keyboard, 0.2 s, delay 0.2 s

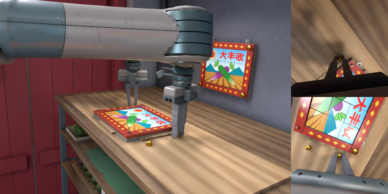R 127 325 819, 0 100 0, 70 0 71, 18. L -48 326 1131, 0 100 0, 100 0 1, 19. Base. Camera 350, 1 24 97, 100 -4 0

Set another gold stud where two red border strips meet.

R> a15 r29 s5 x18 L> d5 r28 s3 x18
